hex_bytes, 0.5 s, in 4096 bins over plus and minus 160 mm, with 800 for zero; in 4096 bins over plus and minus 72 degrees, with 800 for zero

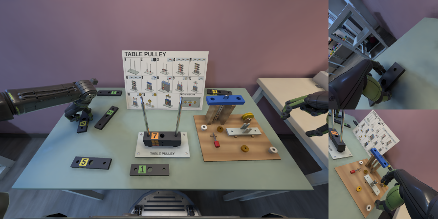R 398 301 210, -1 100 1, -42 -1 91, 53, tips 15 13 124, 23 80 125, 6 81 125, -10 41 66, -22 39 59. L -418 507 387, -2 100 -4, 100 2 -1, 56, tips 15 -12 124, 24 -82 125, 6 -82 125, -10 -40 66, -21 -39 60. Base. Head 0 49. Camera 522, 0 75 66, 100 0 0

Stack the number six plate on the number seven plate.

80080080080080080073C800800800800800800800800800800800800800800800800800800800800800AC37FA7AE7FF80087580180086E800800800800800800800800800800800800
